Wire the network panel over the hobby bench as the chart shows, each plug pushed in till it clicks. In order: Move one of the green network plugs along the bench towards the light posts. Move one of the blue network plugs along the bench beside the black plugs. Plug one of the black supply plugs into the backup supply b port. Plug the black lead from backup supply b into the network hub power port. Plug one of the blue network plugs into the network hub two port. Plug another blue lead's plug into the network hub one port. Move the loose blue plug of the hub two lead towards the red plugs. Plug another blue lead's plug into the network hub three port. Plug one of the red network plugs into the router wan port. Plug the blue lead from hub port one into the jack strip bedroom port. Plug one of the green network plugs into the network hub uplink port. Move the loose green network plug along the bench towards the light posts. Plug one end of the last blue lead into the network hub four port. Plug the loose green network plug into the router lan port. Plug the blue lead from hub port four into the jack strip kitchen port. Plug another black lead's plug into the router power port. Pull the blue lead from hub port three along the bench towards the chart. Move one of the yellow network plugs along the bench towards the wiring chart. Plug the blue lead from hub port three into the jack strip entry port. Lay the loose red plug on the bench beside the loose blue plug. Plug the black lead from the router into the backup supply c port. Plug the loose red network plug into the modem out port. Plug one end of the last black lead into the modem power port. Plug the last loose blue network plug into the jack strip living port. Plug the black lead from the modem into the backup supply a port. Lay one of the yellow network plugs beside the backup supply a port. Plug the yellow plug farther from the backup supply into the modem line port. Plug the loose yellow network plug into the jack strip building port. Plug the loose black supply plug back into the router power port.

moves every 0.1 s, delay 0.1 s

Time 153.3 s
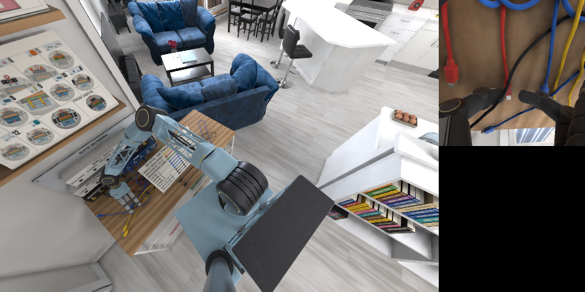C557 R336764315492596474582492444021t500476658i530624658m500521660r470625657e423625372

R494500503
R493500504
R494499504
R495498504
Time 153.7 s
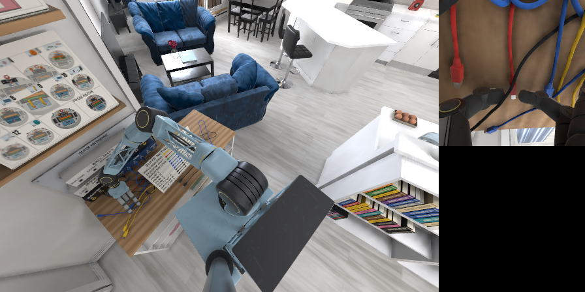C557 R334764317492596474582491444021t500476658i530624658m500521660r470625657e423627372

R495497504
R495497503
R495497503
R495498503
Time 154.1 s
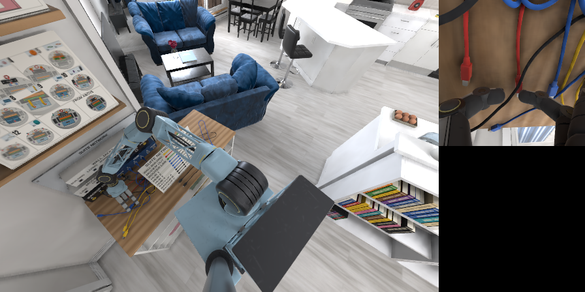C557 R331763318492596474582491444021t500476658i530624658m500521660r470625657e422627372

R494499504
R495500503
R496500502
hold
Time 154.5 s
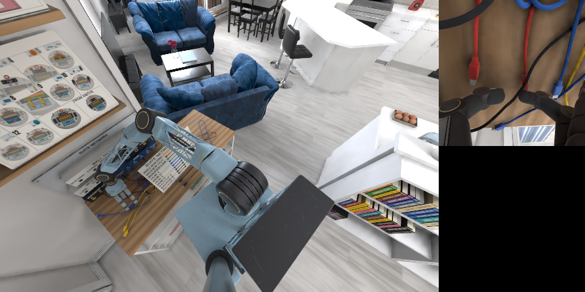C557 R329763320492596474582491444021t500476658i530624658m500521660r470625657e422628371

hold
hold
R504499499500499500500
R508500496
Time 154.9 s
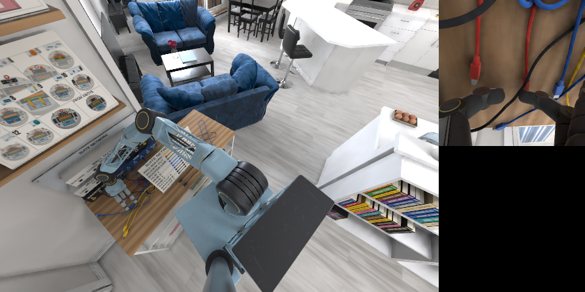C557 R330763320492596474583491444021t500476658i530624658m500521660r470625657e422628371

R511500494500498501500
R512500493501497501500
R511502495e504496504
R509504496500498500500
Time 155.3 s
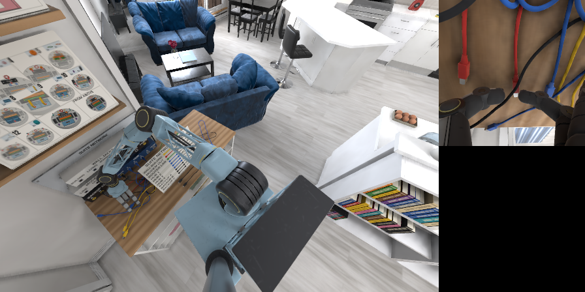C557 R334763317492596475584493447021t500476658i530624658m500521660r470625657e423626372

R506506497500499500500
R501505500
R496504502500501500500
R492501506500502500500
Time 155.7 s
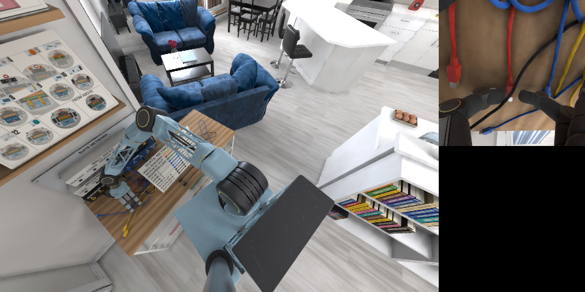C557 R335765317492596475585493447021t500476658i530624658m500521660r470625657e423627372

R491500507500503500500
R491499507500503500500
R492499506500503500500
R493498505
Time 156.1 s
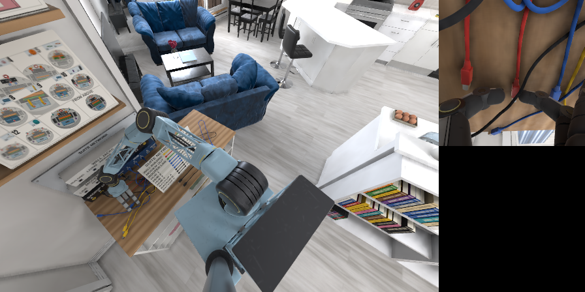C557 R331765320491596475582493443021t500476658i530624658m500521660r470625657e422628372

R494498504500502500500
R494498504
R495498504500502500500
R495498504
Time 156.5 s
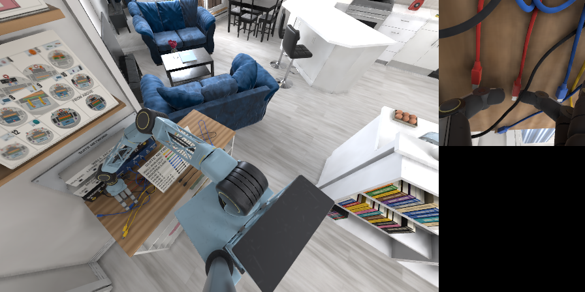C557 R329764321491596475581493442021t500476658i530624658m500521660r470625657e422629371

R495499504500501501500
R496500503500501501500
R498500501500501500500
hold
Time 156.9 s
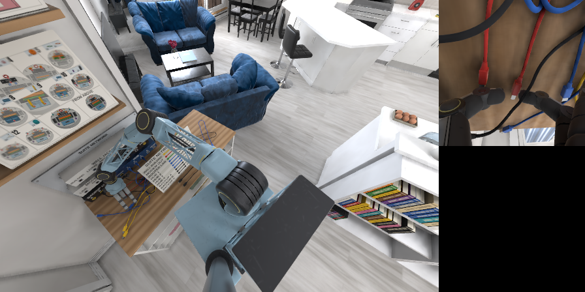C557 R327764323490596475580493440021t500476658i530624658m500521660r470625657e422629371

hold
hold
R503500499499500501500
R505502498
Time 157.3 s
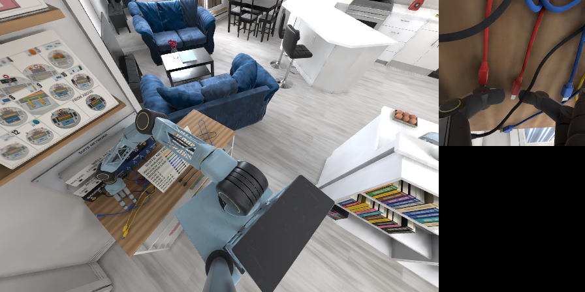C557 R327764322490596475580493440021t500476658i530624658m500521660r470625657e422629371

R506504498498500501500
R506505498498500501500
R504505499
R502504499499500500500
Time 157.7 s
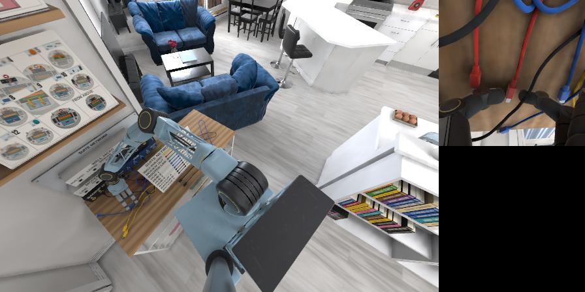C557 R329766321488596473580493440021t500476658i530624658m500521660r470625657e424630373

R501503498
R502501499
R503500498t500500501
R503500497
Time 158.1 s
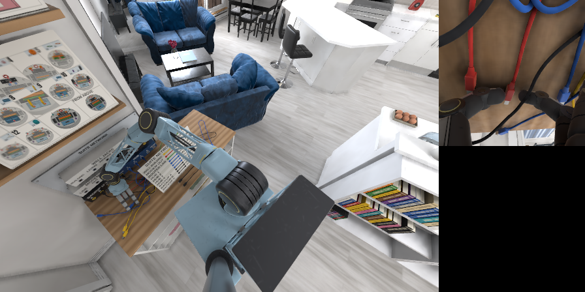C557 R330767321488595472580492440021t500476658i530624658m500521660r470625657e424631373

R503499497
R503498497
R503497498t500501500
R503496497
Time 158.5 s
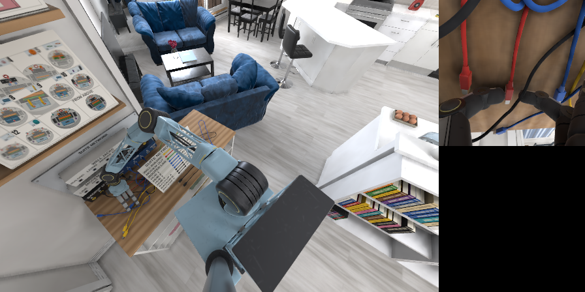C557 R331766320488595472580492440021t500476658i530624658m500521660r470625657e424630373

R504497496
R504498496
R504499496
R504500497
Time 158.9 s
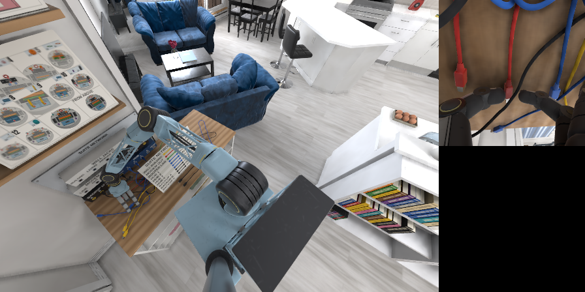C557 R333765318488595472580492440021t500477658i530624658m500521660r470625657e424627373

R503500498
R501499499
hold
hold
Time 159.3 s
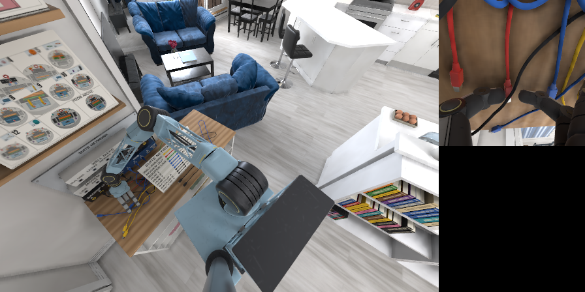C557 R333765317488595472580492440021t500477658i530624658m500521660r470625657e424627374

R499499501t500498500m500502501
R498499502t500494500m500505501
R498499502t500492500m500507501
R498498502m500506500
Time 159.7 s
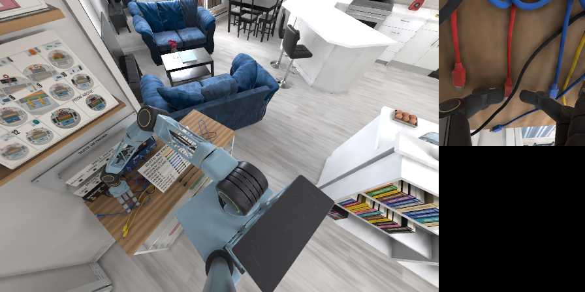C557 R333765318488595472580492440027t500474658i530624658m500524660r470625657e424627373

R499494502
R501489502500500501500
R503483505e509490510
R506480509499500502500
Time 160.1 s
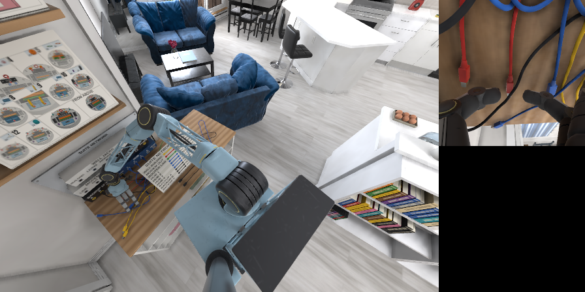C557 R333760319488595472580493440036t500469658i530624658m500529660r470625657e426624376

R508483513498500502500
R509486513498500502500
R508490511498500502500
R505495508
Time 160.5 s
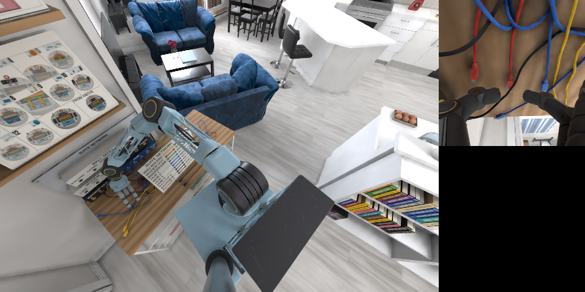C557 R336754325484594470580494440036t500469658i530624658m500529660r470625657e432620382

R503499504499500501500
hold
hold
hold
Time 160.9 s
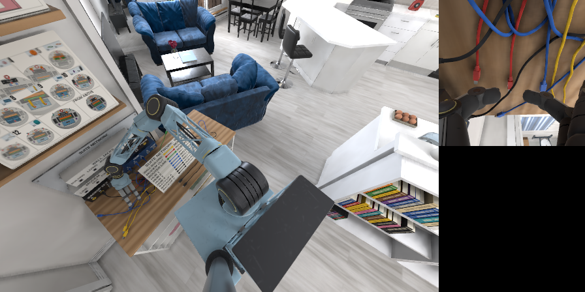C557 R337754325483594469580495440036t500469658i530624658m500529660r470625657e433620384

R502501503501498498500t500506500m500496500
R503502505502495497500t500507500m500495500
R504505507503493496500m500495500
R506507509504492496500m500495500
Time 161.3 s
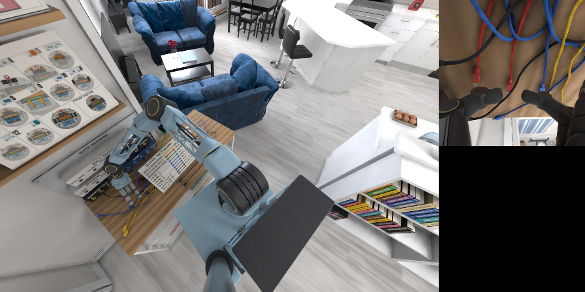C557 R338755327489595471583493445027t500475658i530624658m500525660r470625657e432622383

R506509509504492496500t500502500m500495500
R505512507504493496500t500502500m500496500
R503514505503495497500t500503500
R502515502t500503498i500499500m500494497r500498502
